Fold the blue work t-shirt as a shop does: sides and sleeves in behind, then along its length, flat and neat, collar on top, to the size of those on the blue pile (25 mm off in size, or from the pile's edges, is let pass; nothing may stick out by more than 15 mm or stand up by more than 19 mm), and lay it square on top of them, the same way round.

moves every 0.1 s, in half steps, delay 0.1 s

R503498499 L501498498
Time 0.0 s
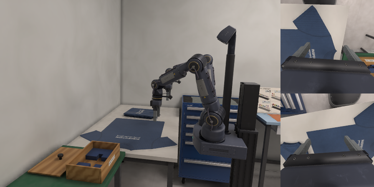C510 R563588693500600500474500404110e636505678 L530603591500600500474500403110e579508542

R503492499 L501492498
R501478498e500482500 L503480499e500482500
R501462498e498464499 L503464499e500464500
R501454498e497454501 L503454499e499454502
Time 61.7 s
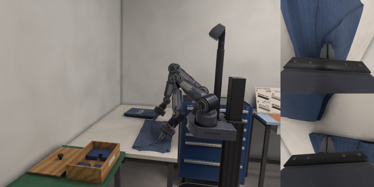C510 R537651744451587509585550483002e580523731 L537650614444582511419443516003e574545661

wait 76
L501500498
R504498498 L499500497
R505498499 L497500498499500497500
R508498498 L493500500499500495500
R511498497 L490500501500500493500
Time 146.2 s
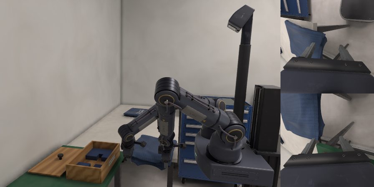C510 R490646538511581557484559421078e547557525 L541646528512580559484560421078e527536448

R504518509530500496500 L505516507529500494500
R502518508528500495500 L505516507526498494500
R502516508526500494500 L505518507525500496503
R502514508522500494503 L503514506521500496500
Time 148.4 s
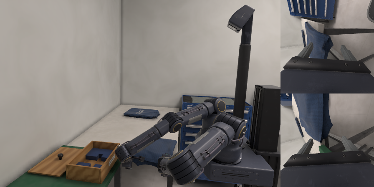C510 R490654546516555582490583446094e546587525 L542655532517546587491589455091e538591412

R505506531 L506510513514500496500
R505504531498500499506 L505508515514500496505
R506504534 L506508517515500497500
R507504532 L508506518514498499500
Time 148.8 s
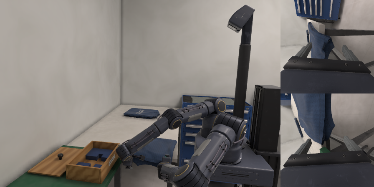C510 R491655552516556581489583445106e546582525 L543657535518536591493593464100e544603411

R507502532499498502500 L507504520510498499500
R506502529 L507502520505500499500
R508502530500500500500 L507502525
R508502530 L507504527503500499500
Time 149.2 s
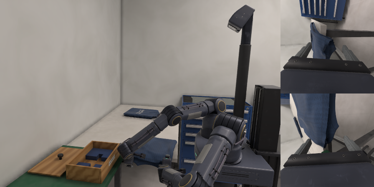C510 R492656558515556581489583445106e545578525 L544658539518530594495595471100e549612412

R508500530502500501500 L508504530
R506500529502500501500 L509504533503500499500
R506500526 L509502533
R507500527 L509500533503500499500
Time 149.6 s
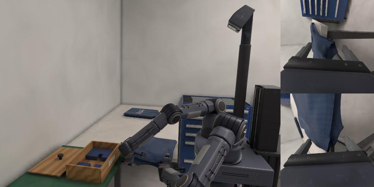C510 R493657564516556582489583445106e545576526 L545659545519528594495596472100e547616416

R508500523 L507500532
R507500520 L508500530502500501500
R506498517 L508500526502500501500
R505498515 L505500524
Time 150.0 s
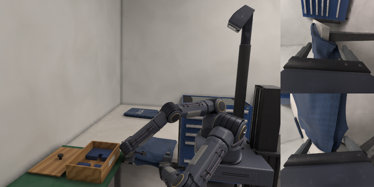C510 R494657568516555582489583446106e544574526 L547659551519527595495596474100e544618422

R504498509 L505498519
R504500509503500499500 L504498514
L502498508
R504500505500500500500
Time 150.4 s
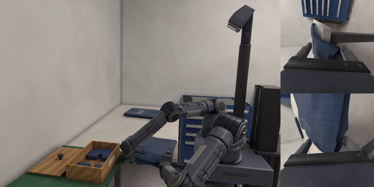C510 R494657570516555582490584446106e544573527 L547659554519526595495596474100e543620425

R503498502
hold
hold
hold
R501498498 L503498499502500501497
